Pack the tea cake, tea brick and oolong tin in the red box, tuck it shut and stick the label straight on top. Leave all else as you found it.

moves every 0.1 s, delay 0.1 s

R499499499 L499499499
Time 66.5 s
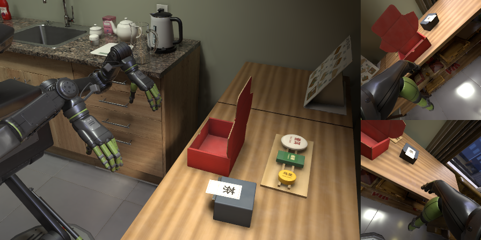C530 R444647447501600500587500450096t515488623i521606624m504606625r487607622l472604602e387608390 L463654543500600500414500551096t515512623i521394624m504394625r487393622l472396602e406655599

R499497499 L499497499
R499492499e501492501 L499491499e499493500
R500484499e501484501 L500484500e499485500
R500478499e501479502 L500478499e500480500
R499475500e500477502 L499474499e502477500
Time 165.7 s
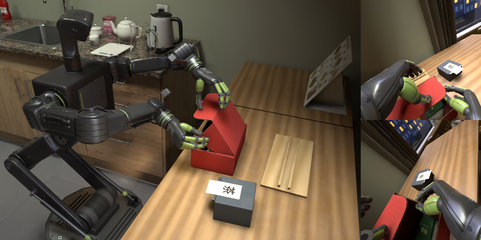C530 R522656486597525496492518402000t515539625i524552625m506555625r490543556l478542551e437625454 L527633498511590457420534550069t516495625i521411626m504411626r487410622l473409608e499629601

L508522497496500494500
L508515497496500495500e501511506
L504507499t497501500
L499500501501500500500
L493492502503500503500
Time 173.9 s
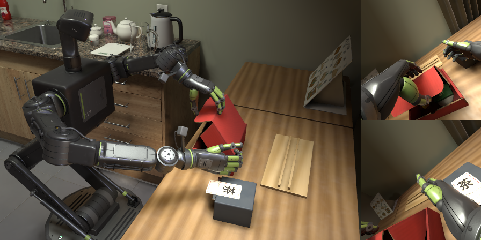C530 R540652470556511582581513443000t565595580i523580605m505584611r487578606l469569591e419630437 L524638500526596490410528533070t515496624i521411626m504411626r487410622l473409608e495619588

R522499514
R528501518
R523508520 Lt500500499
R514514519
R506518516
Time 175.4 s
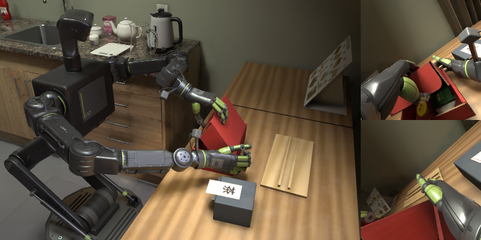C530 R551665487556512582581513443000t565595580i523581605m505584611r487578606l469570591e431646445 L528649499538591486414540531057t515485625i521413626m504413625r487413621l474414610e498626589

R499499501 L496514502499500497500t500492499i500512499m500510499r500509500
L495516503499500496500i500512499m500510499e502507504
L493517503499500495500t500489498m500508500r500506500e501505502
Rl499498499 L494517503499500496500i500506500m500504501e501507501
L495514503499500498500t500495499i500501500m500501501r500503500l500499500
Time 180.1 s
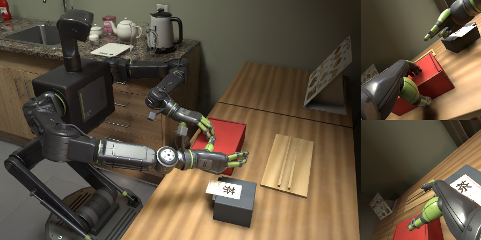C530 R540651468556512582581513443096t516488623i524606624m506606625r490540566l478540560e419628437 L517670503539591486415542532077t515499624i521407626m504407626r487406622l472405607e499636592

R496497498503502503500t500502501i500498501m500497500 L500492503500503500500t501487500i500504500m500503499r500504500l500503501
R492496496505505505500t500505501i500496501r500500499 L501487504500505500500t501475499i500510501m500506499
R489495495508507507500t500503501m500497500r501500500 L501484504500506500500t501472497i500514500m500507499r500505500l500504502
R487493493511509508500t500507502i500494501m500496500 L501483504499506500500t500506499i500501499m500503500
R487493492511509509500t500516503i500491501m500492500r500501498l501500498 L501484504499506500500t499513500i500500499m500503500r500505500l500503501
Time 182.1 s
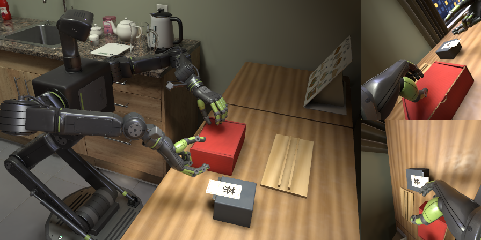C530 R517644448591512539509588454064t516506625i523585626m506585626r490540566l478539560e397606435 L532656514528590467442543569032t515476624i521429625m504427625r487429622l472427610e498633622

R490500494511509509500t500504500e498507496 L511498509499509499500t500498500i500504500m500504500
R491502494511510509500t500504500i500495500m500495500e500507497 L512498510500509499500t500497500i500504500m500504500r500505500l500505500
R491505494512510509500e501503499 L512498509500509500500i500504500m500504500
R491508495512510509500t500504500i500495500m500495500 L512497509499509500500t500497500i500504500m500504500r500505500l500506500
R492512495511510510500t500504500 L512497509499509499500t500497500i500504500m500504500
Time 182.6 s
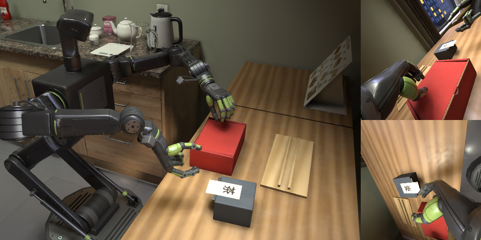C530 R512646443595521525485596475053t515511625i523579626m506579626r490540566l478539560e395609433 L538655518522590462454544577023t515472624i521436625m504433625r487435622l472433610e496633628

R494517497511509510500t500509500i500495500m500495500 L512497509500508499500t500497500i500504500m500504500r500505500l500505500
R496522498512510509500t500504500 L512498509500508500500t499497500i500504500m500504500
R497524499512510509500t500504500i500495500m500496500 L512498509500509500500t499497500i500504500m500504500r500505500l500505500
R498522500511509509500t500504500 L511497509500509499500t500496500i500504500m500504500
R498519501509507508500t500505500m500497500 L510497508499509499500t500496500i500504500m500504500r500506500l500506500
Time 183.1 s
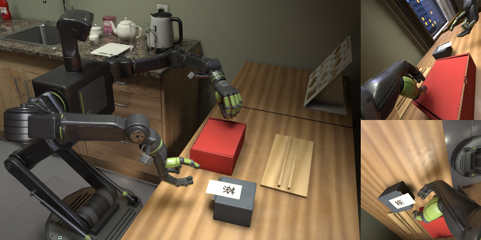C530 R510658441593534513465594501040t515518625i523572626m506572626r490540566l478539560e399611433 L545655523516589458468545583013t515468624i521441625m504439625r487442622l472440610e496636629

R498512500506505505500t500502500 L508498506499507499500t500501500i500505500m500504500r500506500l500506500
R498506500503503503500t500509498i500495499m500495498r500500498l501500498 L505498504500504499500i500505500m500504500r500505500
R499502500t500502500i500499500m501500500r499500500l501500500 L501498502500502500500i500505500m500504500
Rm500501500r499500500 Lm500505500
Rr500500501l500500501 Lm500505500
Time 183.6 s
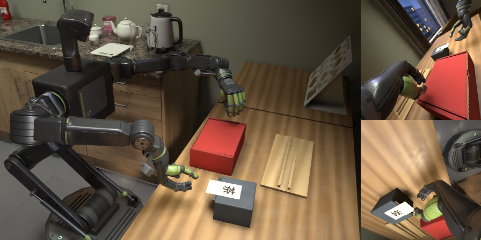C530 R510664441591540510459590511028t515525624i523568625m506569625r490540565l479539559e402612434 L549654525512589456476546585006t515468624i521448626m504445625r487449622l472447610e497639627

Rt500499500 Lt501491498i500504498m500501499
Lt500498500i500501500m500501500
Rm500499500 Lt500495500m500501500
R500500501500500498500 Lt500498501
R502502501500500496500t500502500i500498500m500498500 Lt500496501
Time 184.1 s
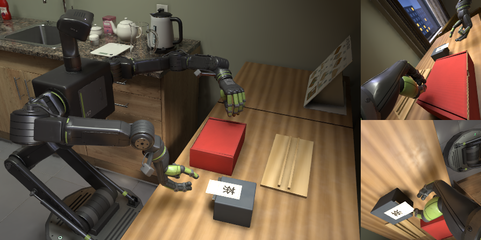C530 R510664441592539510460591511031t515523624i523570625m506570625r490540566l479539560e402613433 L549654525512589456476546585000t515463624i521450625m504449625r487449622l472447610e497640627

R506505502498501494500t500505499 Lt500496500
R510508502497501490500t500501500e500511496 Lt500495500
R511508503497500488500t500506499i500497499m500497499l500500499e499513495 Lt501492497i500504498m500502499
R510507502497500489500t500499500i500499500m500499500l500501500e500509497 Lt502478491i499512495m500506498
R510505501497500492500t500505499i500497499m500497499 Lt504468483i498518491m501509496
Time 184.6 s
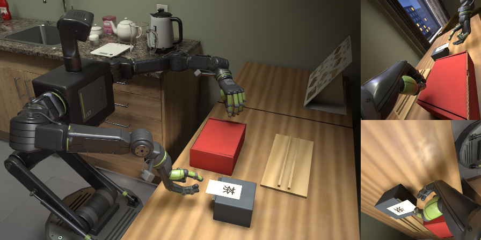C530 R515667442597525508475596508024t515528624i523567625m506567625r490540566l479539559e401616432 L549654525512589456476546586000t515459624i521449625m504450625r487449622l472447610e497640627

R510504500499500496500t500498501i500500501m500500501 Lt503477490i498514494m500505497
R510500499500500498500t500505499i500498499m500498499r500500499 Lt502488495i499509496m500502498
R510500498t500498501i500500501m500500501r500501500l500499500 Lt501498499i500504499m499500500
R510499497t500505499i500497499m500498499r500500499 Lt501503500i500502499m500499501
R509499498t500498501i500501501m500500501r500500501 Lt500502500
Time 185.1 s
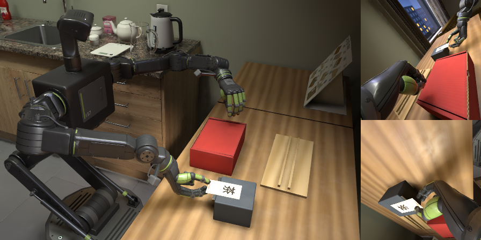C530 R521669441598519508480598506021t515529624i523565625m506566625r490540566l478539560e405619432 L549654525512589456476546585000t515456623i522448626m504451625r487449622l472447610e497640627

R505499499t501506499i500497499m500497499r500500499l501500499 Li499502499
Rt500499501i500500501m500500501r500500501l501500500
Rt500506499i500497499m500497499r500500499l501500499 Lt501498499
Rt499498501i500500501m500500501r500500501l500501500
R499499500l500501500
Rl500500501 Li501498500
R499499500t500498500
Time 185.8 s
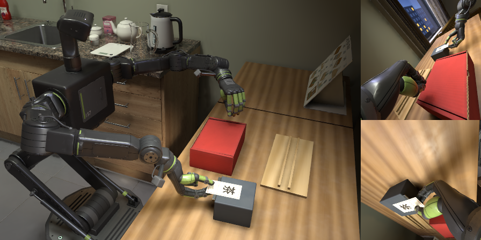C530 R523669441598519508480598506018t515531625i523564626m506564626r490540566l479539559e408620433 L549654525512589456476546585000t513461623i521452625m504450625r487449622l472447610e497640627

R499499499
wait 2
Rt500503500i500496499m500497499
Rt500505500i500493499m500494499
Rm500495500
Rt500505500i500495500m500496500
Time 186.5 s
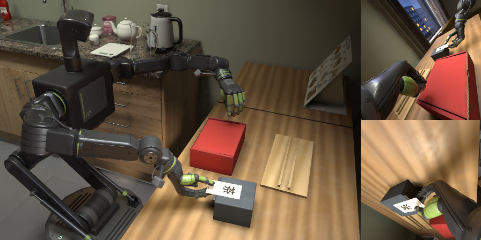C530 R523669440598519508480598506012t515533624i523559625m506560625r490540567l479539560e407620433 L549654525512589456476546585000t514461623i522452625m504450625r487449622l472447610e497640627

Rt500504500i500496500m500496500
Rt500504500i500496500m500495500
Rt500505500i500495500m500495500
Rt500505500i500496500m500495500
Rt500505500m500496500
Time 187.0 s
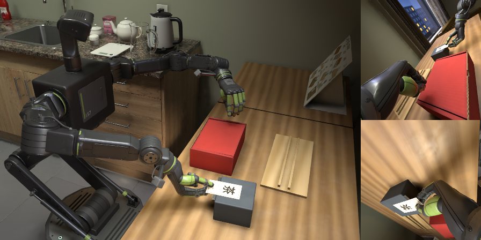C530 R523669440598519508480598506000t515539625i524553626m506554625r490540567l479539560e407620433 L549654525512589456476546585000t514461623i522452625m504450625r487449622l472447610e497640627

Rt500503498i500499499m500499499r500500499l500500499
Rt501508497i499497499m500497498r500500497l500500498
Rt501512495i499496498m500495497l501500497
Rt501511496r500500497
Rt501511496i499495498r500500497l501501497
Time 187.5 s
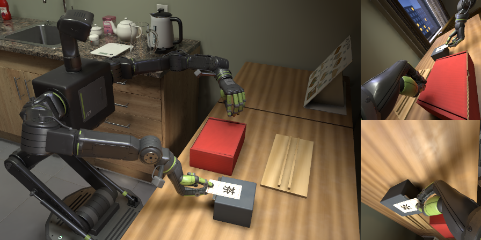C530 R523669440598519508480598506000t515540624i524551625m507553625r490540564l479539558e407620433 L549654525512589456476546585000t514461623i522452625m504450625r487449622l472447610e497640627

R499496500500500502500r500500497
R500492500501500504500m499495497r500500497l500500498
R502486499502500506500r500500497l500500498
R504481499502500508500
R506478498503500509500i498494498r500501497l500501498
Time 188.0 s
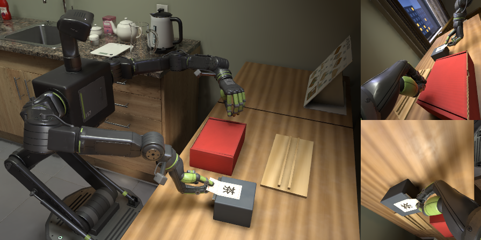C530 R524666440597525508475596508000t515541624i524552625m506552625r490540560l479540555e409619434 L549654525512589456476546585000t514461623i522452625m504450625r487449622l472447610e497640627

R509476498503500510500
R509474498503500510500
R508471499503500510500r499501498l500501498
R506474512502500508500
R504481529501500505500
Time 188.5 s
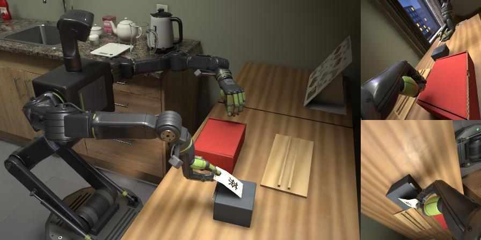C530 R528654439590542510457589513000t515541624i523551625m506552624r490541557l479541552e422615443 L549654525512589456476546586000t514461623i522452625m504450625r487449622l472447610e497640627

R502489543501501502500m500496499r500502499
R501496550500502501500e502484511
R500499553500502500500
R500499554500502500500
R500499554500502500500
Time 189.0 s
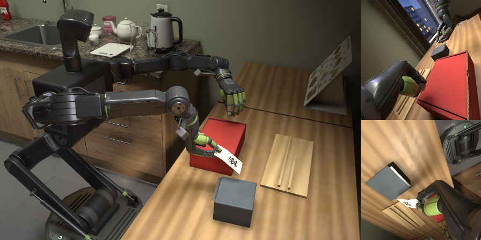C530 R530649462588547509453587515000t515541624i523551625m506552625r490543556l478541551e425607450 L549654525512589456476546585000t514461623i522452625m504450625r487449622l472447610e497640627

R500499554
R500499553500501500500
R500499554501502500500
R500499551501502500500
R500499547500501500500e511490527
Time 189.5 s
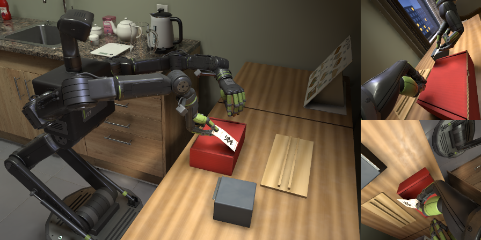C530 R530649492588547506453587517000t515541624i523551625m506552625r490543556l478541551e430600461 L549654525512589456476546585000t514461623i522452625m504450625r487449622l472447610e497640627

R500499536
R499499523
R498499511
hold
hold
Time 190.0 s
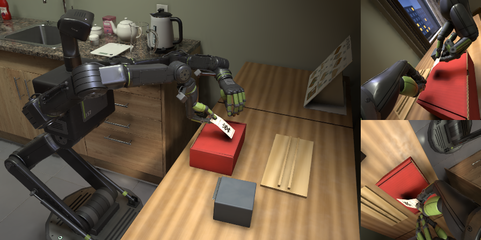C530 R530649510588547505453587517000t515541624i523551625m506552625r490543556l478541551e434597471 L549654525512589456476546585000t514460623i522452625m504450625r487449622l472447610e497640627

R499498499500501500500
hold
hold
hold
hold
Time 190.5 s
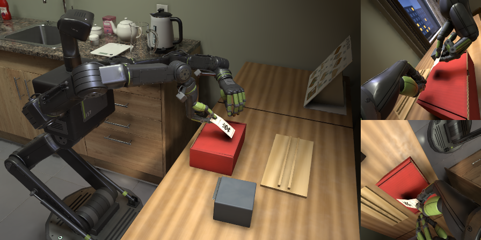C530 R530649509588547504453587518000t515541624i523551625m506552625r490543556l478541551e434596471 L549654525512589456476546585000t514460623i522452625m504450625r487449622l472447610e497640627

hold
R498499499
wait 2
R499501499501499501500t502510497m499495498
R499503499502498503500 L498499498
R500507499504497505500 L498500493
R500510500505496506500 L497501486
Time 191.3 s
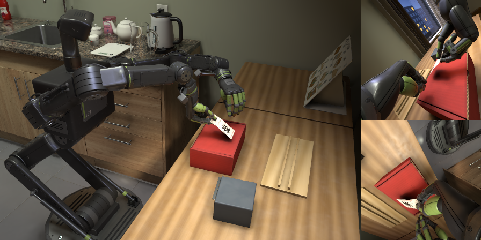C530 R530651509586551508449584519000t515540624i523551625m506552625r490543556l478541551e435599470 L549654524512589456476546585000t514460623i522452625m504450625r487449622l472447610e497640626

R497515501503497504500 L495503478
R494517501 L493505471501501499500
R493516501500500500500 L493505468i500499500e505496476
R494513501 L493506470
R496511501 L494510478
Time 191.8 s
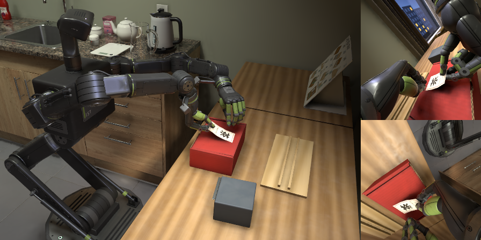C530 R528659510584554511445581520000t515540624i523551625m506552625r490543556l478541551e437602468 L546657511512589457477545586000t514460623i522452625m504450625r487449622l472447610e499639618

R496510501 L495516489500500500500
L496513496
L497510499
R499499500 L499507500
L499506500
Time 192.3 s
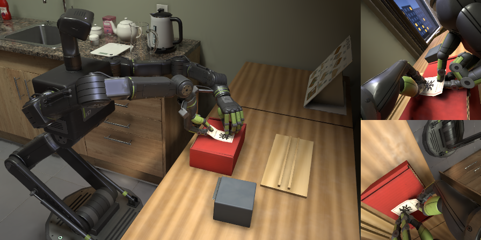C530 R528663510584554511445581520000t515540624i523551625m506552625r490543556l478541551e437603468 L545664506512589456477546586000t514460623i522452625m504450625r487449622l472447610e500642614

L499504500t502492497i500501499m500502499
Lt503478490i499509495m501506496
Lt505467481i498516491m501510494
Lt505470483i498514492m501509495
Rt502508497i499497498m500497498 Lt504480489i499509495m501506497
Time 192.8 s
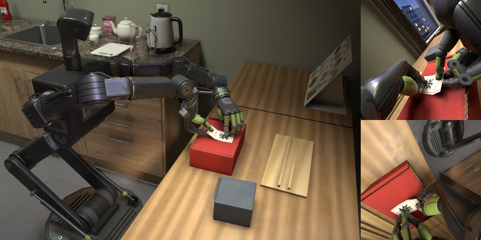C530 R528663511584554511445581520000t515540624i523551625m506552625r490543556l478541551e437603468 L545665506512589456477545586000t512454621i521453625m503451624r487449622l472447610e500642614

R498497499t501503499i500499499m500499499 Lt507472483i500517491m502509495
Rt500499500i500501500m500501500 Lt507472483
R499497499t500497500i500503500m500503500 Li496513493
R499496499t500495500i500505500m500505500 Lt506474485i499515492
Rt500492500i501511500m500509500r500498504l500500503 Li500515492
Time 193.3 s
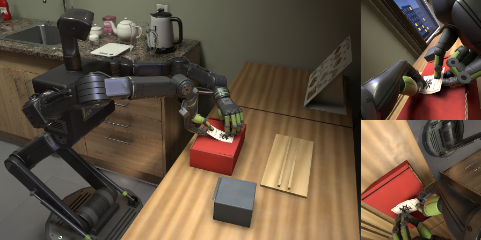C530 R528662510584554511445581520000t515538624i523553625m506554625r490543556l478541551e437603468 L545666506512589456477545586000t512451619i519455623m503449625r487449622l472447610e500642614

R498497500t500495500i500508500m500509499l500499503
R496498501i500504500m500507499r500498507l501498506 Lt506480489i500511495m501510496
R493499502r500500504l500499504 Lt504488493i501507497m501507497
R493500502m501503500r500500503l500500503 Lt503496497i502503499m501505498
R493500502r500500502l500500502 Lt502504500i503498501m501502499
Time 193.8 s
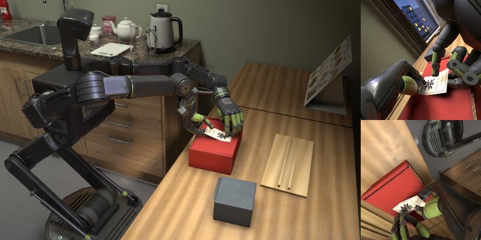C530 R526661511584554511445581520014t515533624i524561625m506563624r490541562l478540557e436602467 L545665506512589456477545586000t512450620i522454624m502449625r487449622l472447610e500642614

R493500501m501502501r500500502 Lt500508502i501495502m501501500
R493500501r500500502
R493499501500500500500r500500502l501500501 Lt499506501
R491499502m500502501
R486497504r500499501
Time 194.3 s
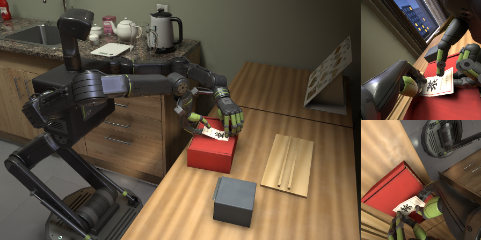C530 R524661512584554511445581520014t515532624i524561625m507562625r490541565l479540559e435601467 L545665506512589456477545586000t513455620i524450626m504450625r487449622l472447610e500642614

R481496505m500501501l500499501
R482495504 Lt499503501
R487496502m500498500
Lt499502501i499501500
R498499500
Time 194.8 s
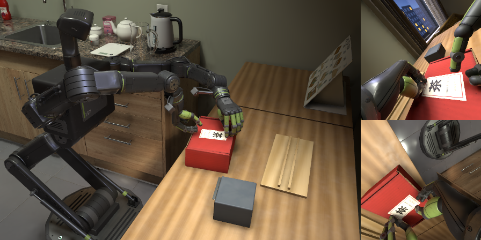C530 R516660514584554511445581520014t515532624i524561625m507563626r490540566l479539560e430597465 L545665506512589456477545586000t513457620i524449626m504450625r487449622l472447610e500642614

hold
Lt501488496i498509496m500504498
R498498499t500499500i500501500 Lt503475488i497516492m501508496
R494497497 L498495499t505468483i497519490m501510495
R488495495t500497500i500504500m500503500 L496491501t506471484
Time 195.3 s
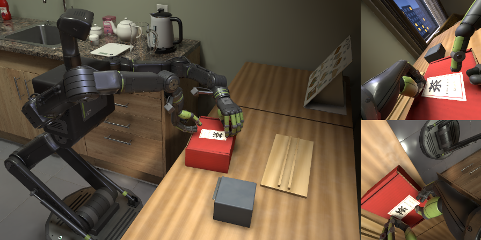C530 R516660514583554511445581520014t515532624i524561625m507562626r490540566l479539560e430597464 L545665506512589456477545586000t512454620i519452625m503450625r487449622l472447610e500642614

R479493489 L488489504500498500500t508471484i501519490m502511494
R472490485t500496500i500505500m500505500 L480491507500496500500
R472490484 L474495508500495500500m503512493e496486519
R476491484t500495500i500505500m500505500e476495486 L474499509500495500500t508473484e495486519
R481493484 L481504507500497500500t507476486i499516492m500513493e496492514
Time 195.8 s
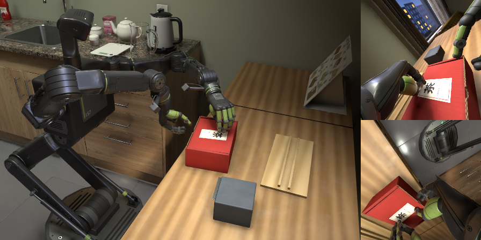C530 R504656506584554511445581520024t514528624i524567625m507567626r490540566l479539560e420593457 L536662509515589457471545584000t512451620i520453624m505447626r487449622l472447610e498637621

R485493485t501494500i500505500m500505500 L489507504500498500500t505483491i499511495m499510495
R487495485 L495510502t504491495i501507497m498508496
R488494485t500494500i500505500m500505500 L497509500t503499499i502503500m499505498
R488494484t500496500 Lt502507501i502498501m500502499
R488494484t500495500i500505500m499505500 Li500497501
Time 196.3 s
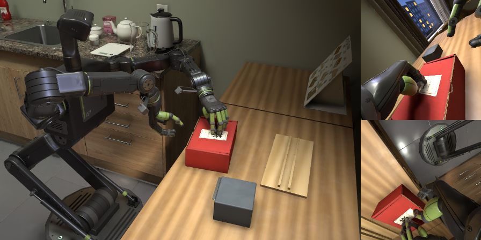C530 R496653498584554511445581520038t515521624i524573625m507573626r490540566l479539560e410593450 L532666511516589457469546583000t512452620i523452625m503447626r487449622l472447610e497636625

R488494483t500496500 L498502500
R488494484t500495500i500504500m500504500
R490495487t500497500 Lt502496499i499503499m500504498
R492496490 L498501500t504482493i498512495m501508496
R496498495 L498496500t506470484i497519491m501512494
